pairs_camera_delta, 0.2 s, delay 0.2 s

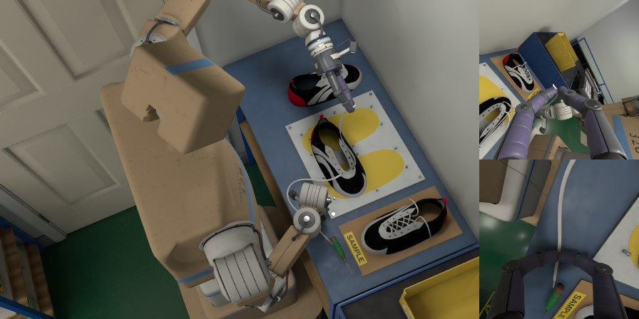R 220 193 1716, 13 41 90, 70 -68 21, 0, tips 0 -7 130, 0 6 131. L 270 -132 1445, 42 90 -6, -42 13 -90, 0, tips 0 5 147, 0 -9 148. Base. Camera 1660, -12 -41 -90

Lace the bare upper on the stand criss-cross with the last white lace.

R: position x=-4 y=-12 z=-18 grip=+1 thumb thumb_x=+0 thumb_y=+6 thumb_z=-4 index index_x=+0 index_y=-10 index_z=-6 | L: position x=+0 y=+0 z=+0 thumb thumb_x=+0 thumb_y=-14 thumb_z=-7 index index_x=+0 index_y=+19 index_z=-9 | base forward=+0 left=+0 turn_left=+0.0
